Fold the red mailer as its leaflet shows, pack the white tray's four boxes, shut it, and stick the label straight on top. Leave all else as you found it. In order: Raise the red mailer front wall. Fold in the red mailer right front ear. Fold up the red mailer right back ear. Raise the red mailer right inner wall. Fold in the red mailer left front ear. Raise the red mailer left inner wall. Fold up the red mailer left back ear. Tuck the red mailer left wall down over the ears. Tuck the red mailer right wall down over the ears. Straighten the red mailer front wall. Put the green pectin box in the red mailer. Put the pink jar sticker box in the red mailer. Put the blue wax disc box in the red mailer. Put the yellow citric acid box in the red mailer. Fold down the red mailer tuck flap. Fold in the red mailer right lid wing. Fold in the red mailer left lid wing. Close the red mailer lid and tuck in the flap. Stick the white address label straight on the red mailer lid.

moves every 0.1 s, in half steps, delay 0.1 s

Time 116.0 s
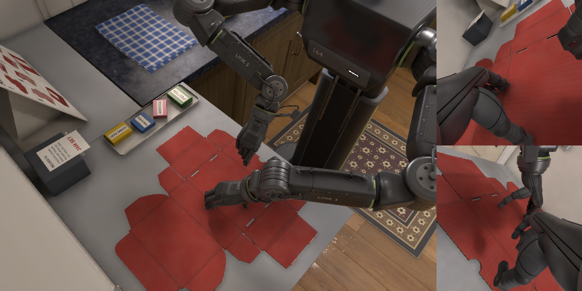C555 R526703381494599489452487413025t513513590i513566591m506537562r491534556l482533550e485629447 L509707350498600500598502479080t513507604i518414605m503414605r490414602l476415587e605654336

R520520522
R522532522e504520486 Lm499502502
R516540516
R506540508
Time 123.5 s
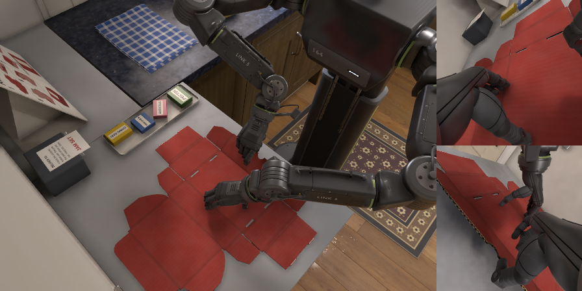C555 R526703382494599489452488413024t516515589i513566591m506537562r491534556l482533550e485628447 L509707350498600500598502479080t511506603i518414605m503413605r490414602l476415587e605654336

R488484484 Lt503497501m502507502
R480476476t500500499
R473470467
R467478463498498496500t497501500i500498500
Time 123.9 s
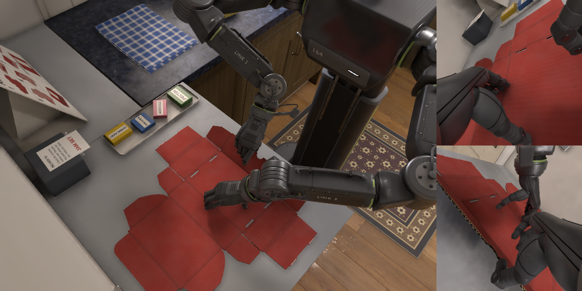C555 R524700379494599489452488413026t517513590i513566591m506537562r491534556l482533550e485626448 L509707350498600500598502479080t511506604i517415605m503413605r490414602l476415587e605654336

R463492461494492488500t497510499i501489498m500500498r500500498l500500499 Lt504497501
R455504465488488482500t499518496i503483494m500500497l501500498e479510546
R443514471486486478500t500522494i503483492r500500497e475518558 Lm503508502
R436516479484484476500t500515496i501493497m500500497l501500498e477522562 Lt505498500
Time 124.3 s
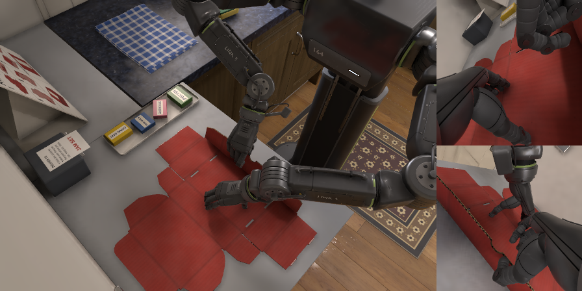C555 R518699374504599485456488411006t516524588i516550586m506537560r492534553l483533548e482626454 L509707350498600500598502479079t512506604i518415605m503413605r490414602l476415587e605654336

R440514487484484476500t500515496i501492500m500500497r500500498l500500498
R448516493486486478500t498491503i498511507m500499503r500500502l500500502 Lm502508503
R454518493488490484500t497487504i498513506m500499503r500501503
R466516493492494490500t496483505
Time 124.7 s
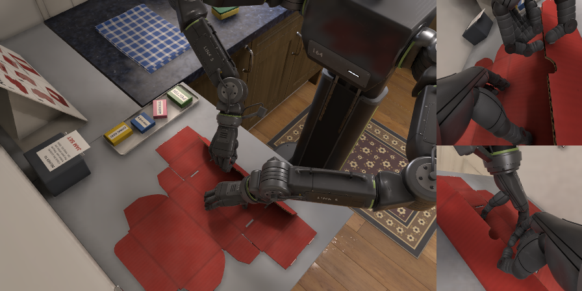C555 R509701371518596479462487408009t516524589i515555591m506536560r492534554l482533549e479630463 L509707349498600500598502479079t513506604i518415605m504413605r490414602l476415587e605654336

Rt496490503i499504501m500501502r500500501l500500501 Lm501509502
R496502506
R512490518500500498500i500499500
R523484528t497501501 Lm501509502
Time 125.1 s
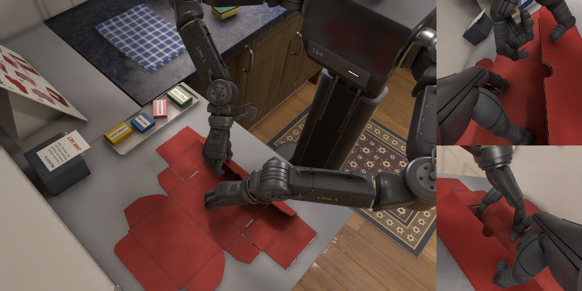C555 R508701372520595477463486408021t514514591i514559592m506537562r492534555l482533550e479631465 L509707350497600500598503479079t513506603i518415605m504414605r490414602l476415587e605654336

R531482535t498502500 Lm501509502
R533490537t499504500
R531496535t499504499e498502516
R525502527t500505499
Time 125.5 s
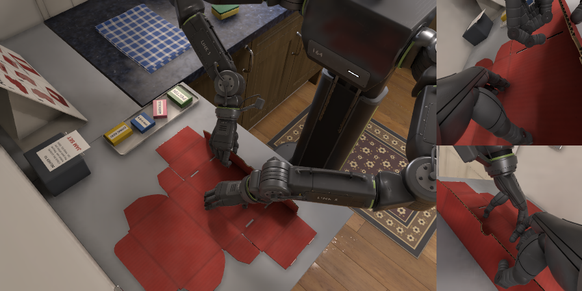C555 R513699378520595477462486408018t512517592i514558592m506537562r492534555l482533550e478631469 L509707350497600500598503479079t513506603i518415605m503414605r490414602l476415587e605654336

R516502516t500504498 Lm502509502
Rt501503499
Lm502510501
hold
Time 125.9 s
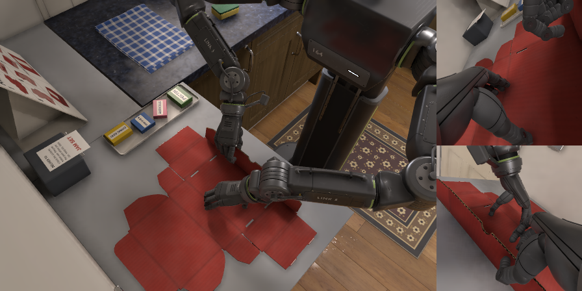C555 R515699380520595477462486408015t513520590i514558592m506537562r492534555l482533550e478631470 L509707350497600500598503479080t513507603i518415605m503414605r490414602l476415587e605654336

Rt501500500
Rt500496500i499503500
R498496504t500489501i499509500
R494490512502500500500t499483503i499514503 Lt502496501
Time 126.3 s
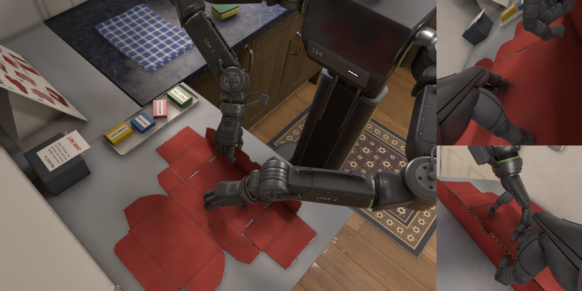C555 R515699380520595477463486408022t513515591i514562592m506537562r492534555l482533550e478631470 L509707350498600500598502479080t513507603i518415605m504414605r490414602l476415587e605654336

R486478524506500498500t498480508i499516510
R479470534508500496500t499489509
R475466538510500496500t500497506i500505505 Lm501509502
R479470536508500496500i500501501
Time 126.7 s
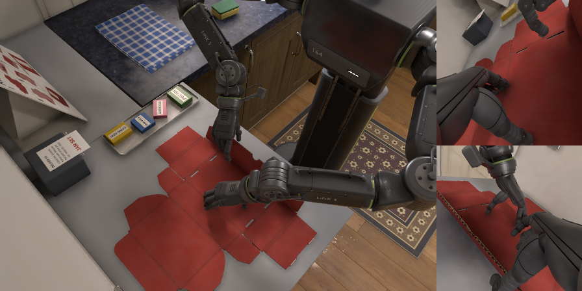C555 R512695385522596481462490408047t512498600i513578602m506537562r492534555l482533550e478626476 L509707350498600500598502479080t513507603i517415605m503414605r490414602l476415587e605654336

R483480536508502496500
R487490540508504494500t500501500e501496544
R487494560508508492500e501514570
R482494584510512488500e506524596 Lm502509503
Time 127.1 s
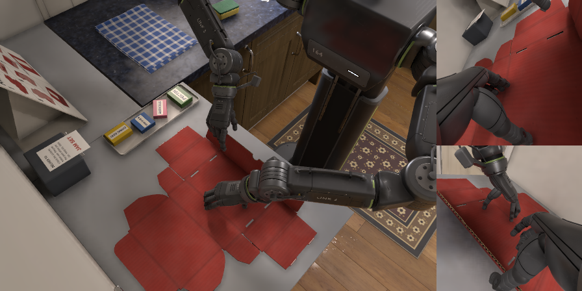C555 R510692392524596484460495408045t512500601i512578602m506537562r492534555l482533550e478624484 L509707350498600500598502479080t513507603i517415605m503414605r490414602l476415587e605654336

R478494604512514486500e514530622
R478498610514516484500e523536626
R480522596512514486500e526544605 Lt502497500
R483550574510510488500e520544576
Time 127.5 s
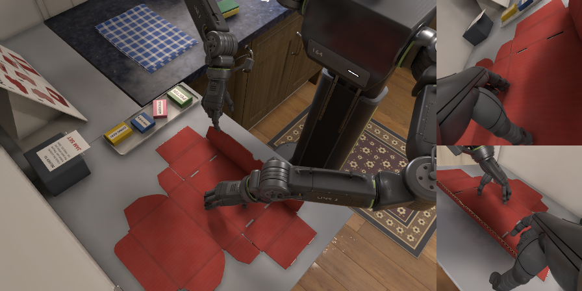C555 R506692410531594488452504412045t512500601i512578602m506537562r492534555l482533550e482630505 L509707350497600500598503479079t513506603i517415605m503414606r490414602l476415587e606654336

R487566542e511542534
R490566518e500526506 Lm502510502
R488544498e494518490 Lt502497501
R484520486e494502480
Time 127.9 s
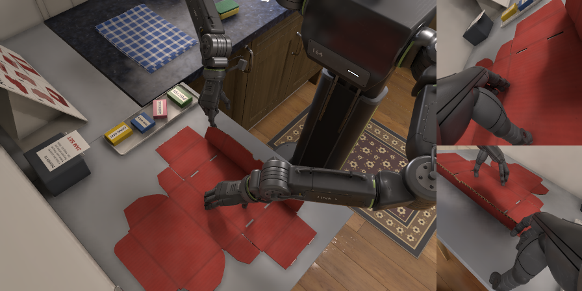C555 R504702415534594489450508414044t512500601i512578602m506537562r492534555l482533550e483635509 L509707350497600500598503479079t513506603i517415605m503414606r490414602l476415587e605654336

R474500475 Lm502509501
R469492467i500501500
R467492455 Lt502497500
R471494445
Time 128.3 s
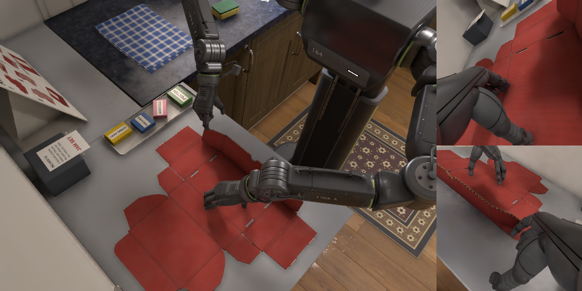C555 R499702410534594490450508414045t512500601i512578602m506537562r492534555l482533550e481634504 L509707350498600500598502479079t513506603i517415605m503415605r490414602l476415587e605654336

R479496438
R489496432i500501500 Lt502497501
R503498430 Lt502496501m502509502
R517498432
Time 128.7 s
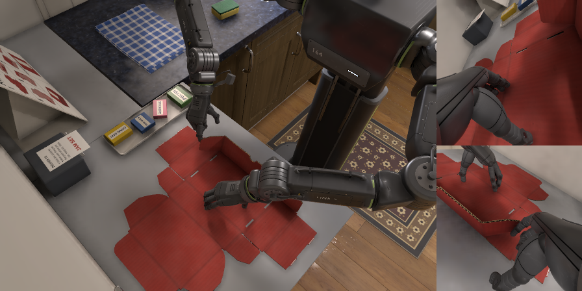C555 R497701401534593490451509414045t512500601i512578602m506537562r492534555l482533550e479633496 L509707350498600500598502479079t513507603i517415605m503415605r490414602l476415587e605654336

R533498441i500501500e493498428 Lt502496501
R541500453t500502498i500498497e495498440
R541502465t500505500i500495500 Lt502497501
R537504473t501515500i501485500m500500498r500500498l500500499
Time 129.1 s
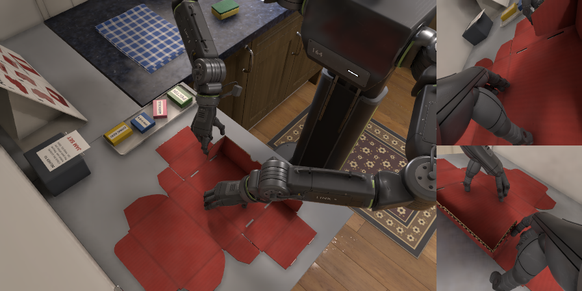C555 R502701390534594490450508414041t512502600i512576600m506537562r492534555l482533550e477632482 L509707350498600500598502479079t514506603i517415605m503415605r490414602l476415587e605654336

R530508481t502526496i503475496m500500497l501500498
R526508485t502527494i503473493r500500497 Lm502508503
R522508486t503527490i503476490m500500497l501500498 Lt502497500
R520508488t503522492i503484493
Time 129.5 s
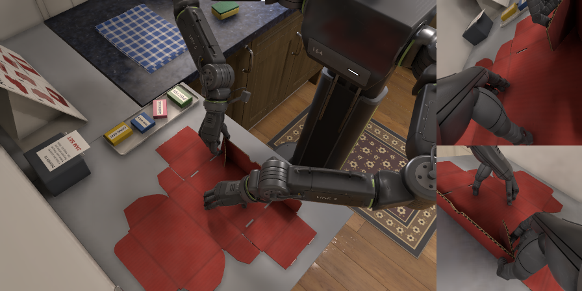C555 R507703388534594490450508414002t513527597i515548595m506537559r492534552l483533548e477634478 L509707350497600500598503479079t513506604i517415605m503415605r490414602l476415587e605654336

R516508490t502509495i501497497m500500499 Lm502508502
R516508490t502507495i501496497m500500502r500500502l500500501
R516508488t501501495i500502498r500501503l500500503
R516506490502500500500t501506495i500497498 Lm502506502
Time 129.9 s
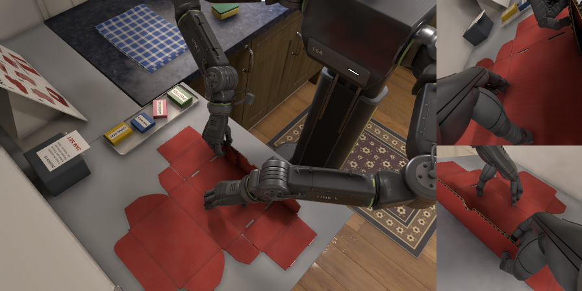C555 R509704387534594489450508414000t513529594i516547593m506537559r492534554l482533548e477635476 L509707350497600500598503479078t514506603i517415605m503416606r490414602l476415587e605654336

R514502492t502501495i500503498m500500502r500500502
R510500494t502503495i500502498m499500502 Lm502505502
R510500494t502497496i499507498m499500503 Lm502505501
R506500494t501499497i499504499
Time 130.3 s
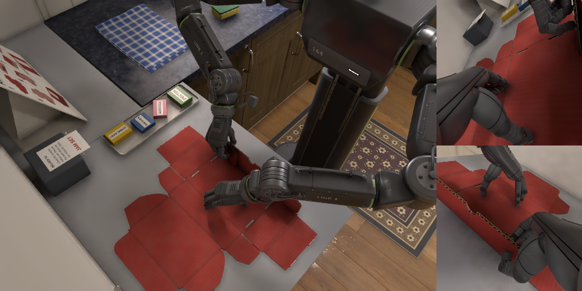C555 R511704385534594490450509414004t514527590i515550591m505537562r492534556l482533550e477636474 L509707350497600500598503479077t514505603i517415605m504415606r490414602l476415587e605654336

R506500494t501494498i499507500m500500502
Rt501497499i500502501
R504502496 Lm501505502
R502502496t500504500i501496499m500500499r500500499
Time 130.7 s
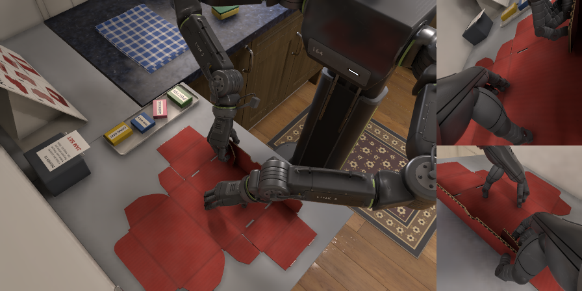C555 R512704385534594490450509414011t515522588i515556591m505537563r492534556l482533550e477636473 L509707350498600500598502479077t514505603i517415605m504415605r490414602l476415587e605654336

Rt500512498i501489495m500500497r500500498l500500498
Rt501519493i503483490r500500497 Lm501505502
Ri503487493m500500497
Rt501512495i501492497m500500497r500500498l501500498
